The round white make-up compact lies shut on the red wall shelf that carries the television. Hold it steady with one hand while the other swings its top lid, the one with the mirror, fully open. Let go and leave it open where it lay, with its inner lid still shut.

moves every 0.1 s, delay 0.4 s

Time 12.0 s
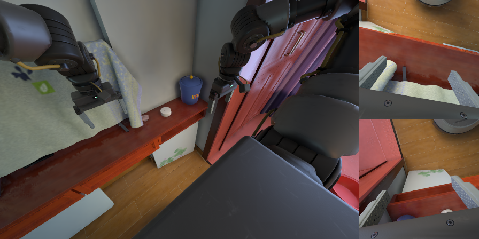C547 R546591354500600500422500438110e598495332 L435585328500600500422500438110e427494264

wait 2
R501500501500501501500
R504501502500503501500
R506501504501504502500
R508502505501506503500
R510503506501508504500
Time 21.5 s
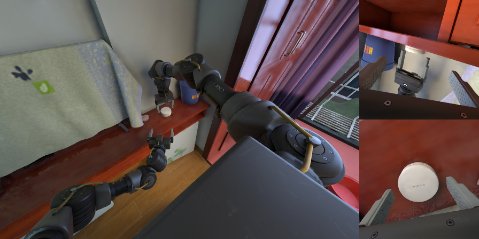C547 R476645407500600500413500451090e516555363 L475645363499518598400500499110e423612263

R500499500500500500478
hold
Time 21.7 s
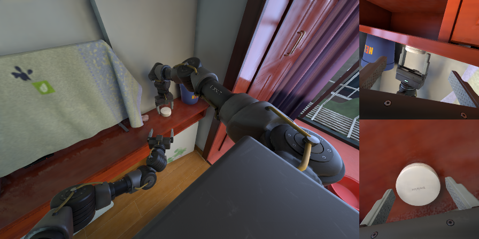C547 R476648407499600500413500450090e514558362 L475645363499518598400500499110e423612263

hold
hold
hold
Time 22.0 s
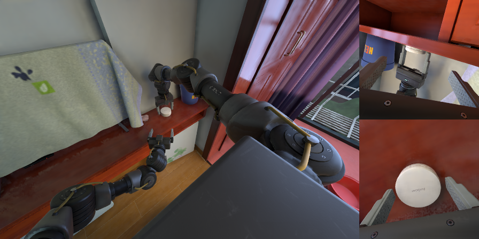C547 R476649407500600500413500450090e514558362 L475645363499518598400500499110e423612263

hold
R500500500
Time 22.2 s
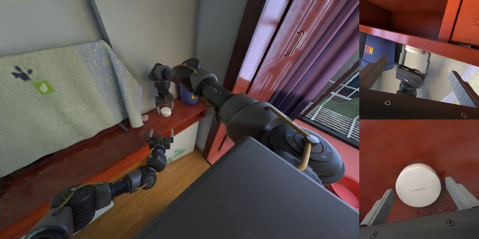C547 R476648407500600500413500450090e513558362 L475645363499518598400500499110e423612263

R500500500500500500504
hold
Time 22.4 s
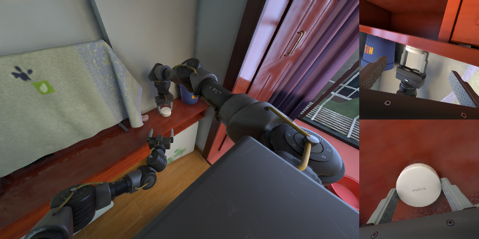C547 R476648407500600500413500450075e513558362 L475645363499518598400500499110e423612263

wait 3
R499492496500502499500
R499485489500504499500
R499484474500507500500
R499490459500509500500
R497493453500508500500e530491509 Le500500500
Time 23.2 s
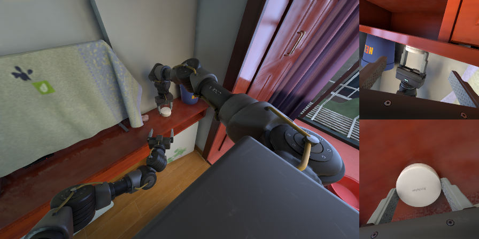C547 R476648407499600500413500450075e513558362 L475645363499518598400500499110e423612263

R497494453499506500500e521493505 Le500500500
R497493459499504500500e514495503
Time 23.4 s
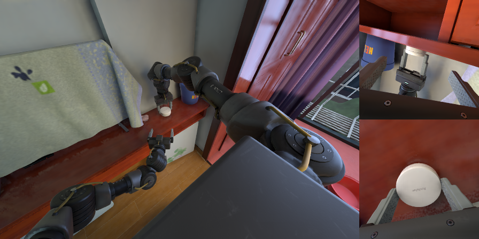C547 R476646405500600500412500453075e515556362 L475645363499518598400500499110e423612263

R498493467e508491502
R499494478499501500500e504490501
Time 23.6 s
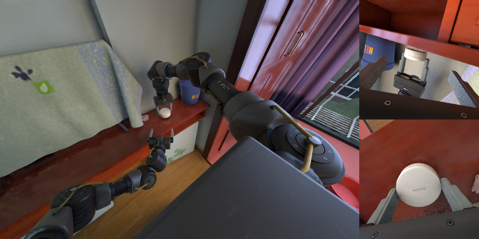C547 R476643398500600501409501459075e523553365 L475645363499518598400500499110e423612263

R499496487e501492500
R500499493e500498500
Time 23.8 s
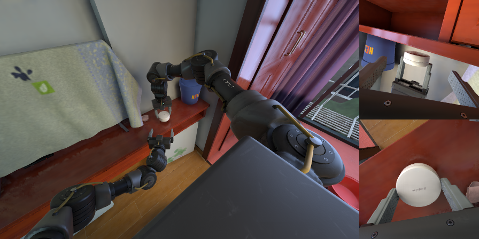C547 R475642391500600501408501462075e527552366 L475645363499518598400500499110e422612263

Re500498500
hold
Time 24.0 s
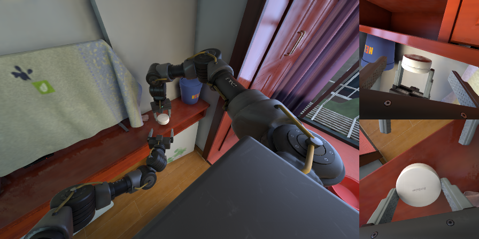C547 R475641381500600501407501464075e529551367 L475645363499518598400500499110e423612263

hold
hold
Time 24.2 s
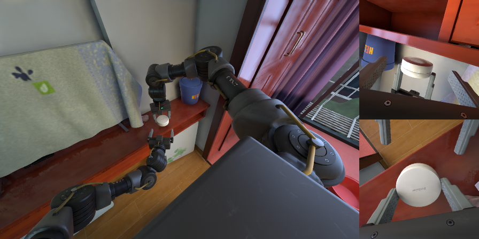C547 R474640378500600500406500465075e529549367 L475645363499518598400500499110e423612263

L499498510
L499497522
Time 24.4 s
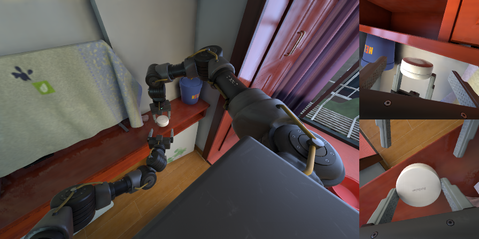C547 R474640378500600500406500465075e530549367 L475645363499518598400500499110e423612263

L500496530
L500497531500500499486
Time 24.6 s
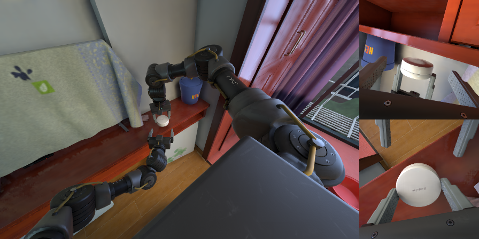C547 R474639378500600500406500465075e529548367 L475645363499518598400500499110e423612263

L500498525
L500500516
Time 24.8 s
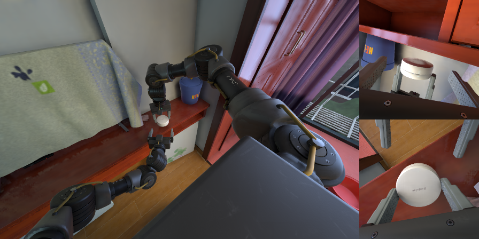C547 R474639378500600500406500465075e529548367 L475645363499518598400500499110e423612263

L500500508
hold
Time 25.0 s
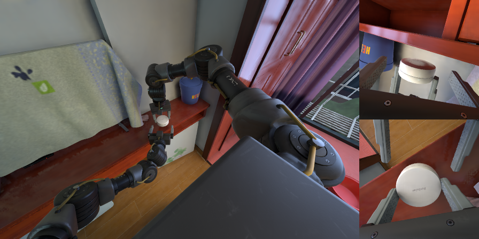C547 R474640378500600500406500465075e529548367 L475644370499517598400500499110e426611265

hold
L500499499500499500472
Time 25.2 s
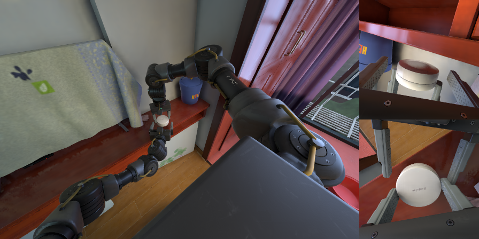C547 R474640378500600500406500465075e529548367 L474644375499517599400500499106e430610267

hold
hold
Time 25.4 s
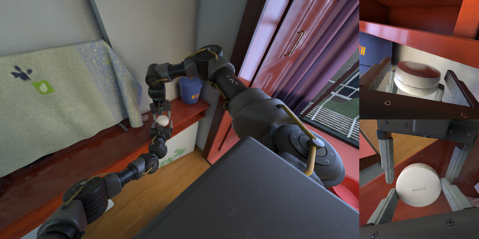C547 R474640378500600500406500465075e529548367 L474644378499517599400501499096e431610267

L500500500
hold
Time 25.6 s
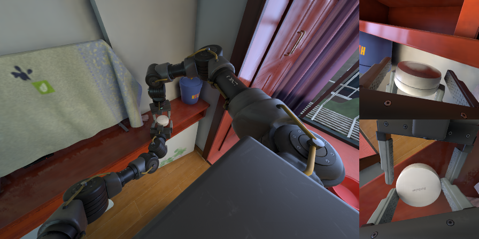C547 R474640378500600500406500465075e529548367 L475644378500517598400501499096e432610267

hold
hold
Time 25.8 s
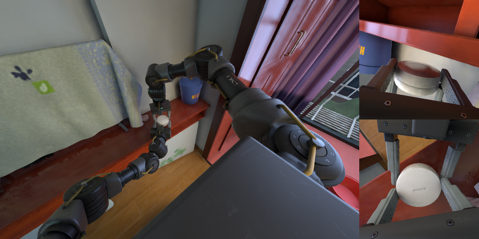C547 R474640378500600500406500465075e529548367 L474644378499517598400501499074e432610267

R500497500 L500501500
R499495500
R499492501
R498490502 L500501500499500500490
R498489504502501501500 L500500500
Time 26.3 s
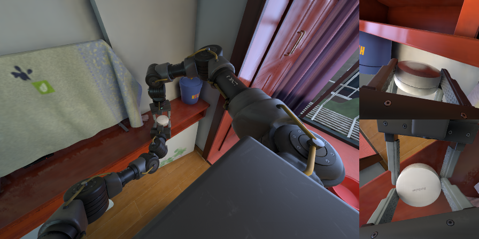C547 R474640378500600500406500465075e529548367 L474644378499517598400501499074e432610267

R497488505505501502506 L500499500
R497488508509501504500
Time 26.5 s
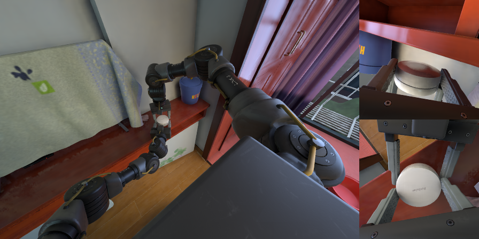C547 R474639378500600500406500465075e529548367 L475644378499517599400501499074e432610267

R496489510512500505500
R496490512514500505500
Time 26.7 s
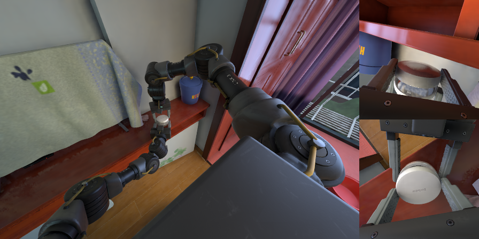C547 R474638378500600500407500464075e529547367 L474644378499517599400501499074e432610267

R495492513515500506500 L501500500500500500500
R495494513514500506500
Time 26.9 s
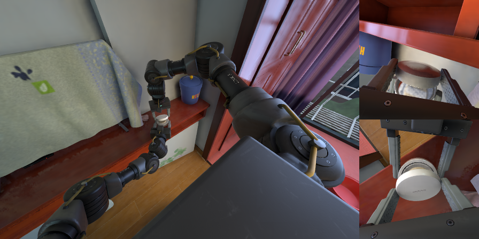C547 R474635379499600503406500465075e530546367 L474644378499517598400501499074e432610267

R495496514513500505500e503496500
R495499513510500503500e499498500 Le498496502
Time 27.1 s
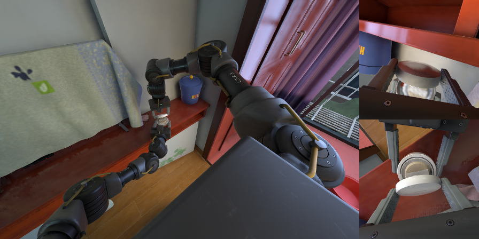C547 R473633381496599511406500465075e532544367 L474644378499517598400500499074e432610267

R495502512506500501500
R496504512503500500500
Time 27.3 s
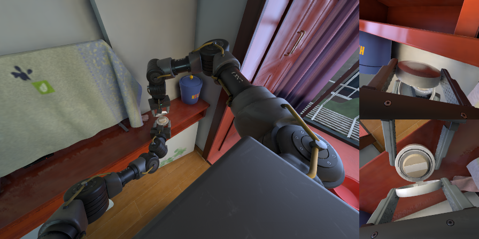C547 R472631384492597521406500465075e534544367 L474644378499517599400501498074e432610267

R496505510 L500499500500501502500
R497504507
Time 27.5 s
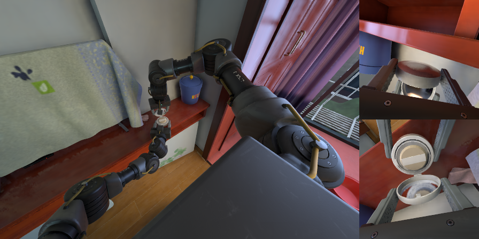C547 R471630387488595530406499465075e535543367 L474644378499517598400501498074e432610267

R498503504
L501499500
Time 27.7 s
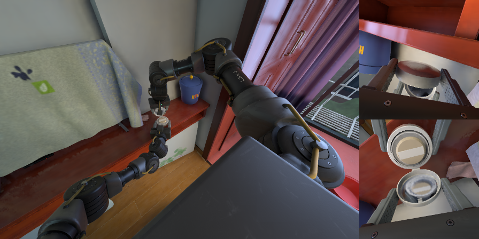C547 R470630389487593534406499465075e535543367 L474644378498517598400502498074e432609268

R500502501
hold
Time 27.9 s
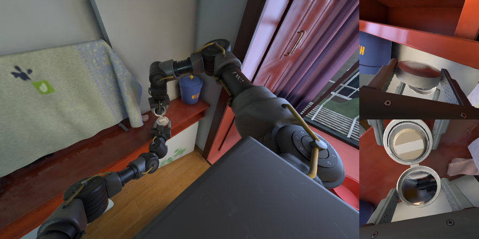C547 R469631392486593535406499465075e535544367 L474644378499518598400502499074e431609268

hold
hold
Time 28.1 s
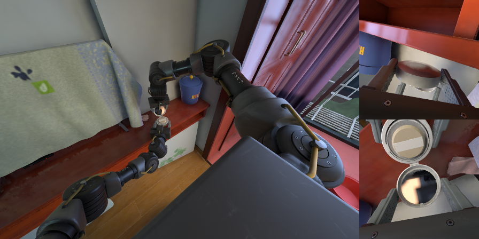C547 R469632393486593535406499465075e534544367 L474644378499518598400502499074e431609268

R500501500501500499490
hold
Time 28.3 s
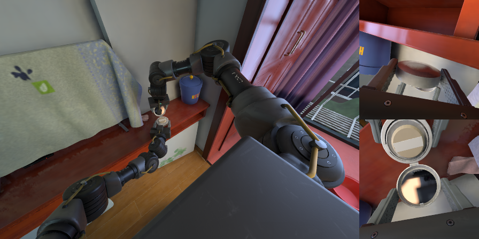C547 R468632393486593535406499465075e534545367 L474644379499518598400502498074e431609268

hold
hold
L501498499501501502516
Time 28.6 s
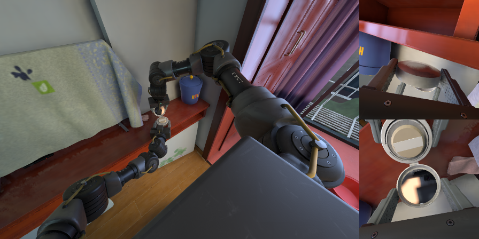C547 R468632393486593535406499465075e534545367 L474644379499518598400502498074e432609268

hold
hold
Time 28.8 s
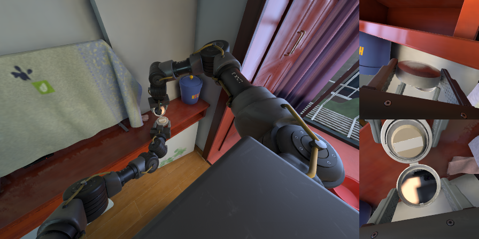C547 R468632393486593535406499465074e534545367 L474644379499518598400502498074e431609268

R500501500500500499500
hold
L500500500
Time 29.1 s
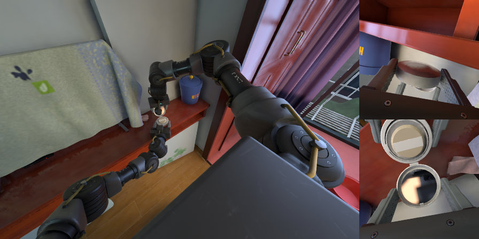C547 R468632393486593535406499465074e534545367 L474644379499518598400502498074e431609268

hold
hold
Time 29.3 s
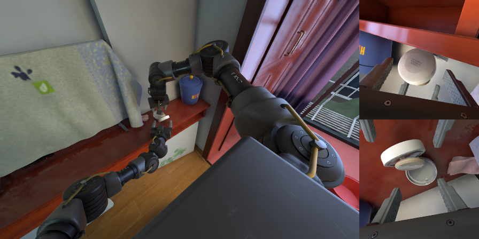C547 R468632393486593535406500465065e534545367 L475644378499518598400501499090e431609268

hold
hold
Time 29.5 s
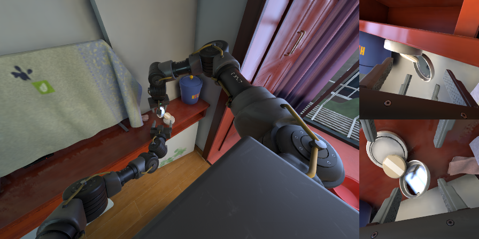C547 R468632393487593535406500465065e534545367 L474644378499518598400501499090e431609268

hold
R502498498498497499497 L500500485500500500510
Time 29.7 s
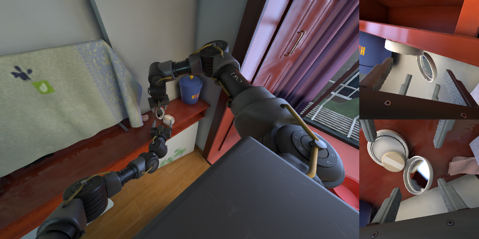C547 R468632393487593535406500465065e534545367 L475644378499518598400500499090e431609268

R505496496496493497500 L500500470
R508495495494489495500 L499500459
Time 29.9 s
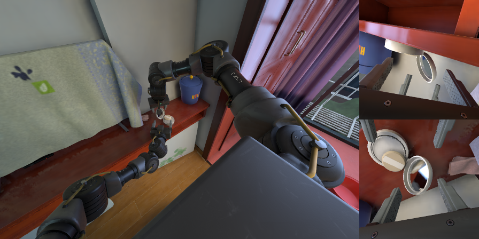C547 R468632393487593535406500465065e534545367 L475644378499518598400500499090e431609268

R510496495492487494500 L499499458e478505489
R512499496491486494500 L500500463e483503491
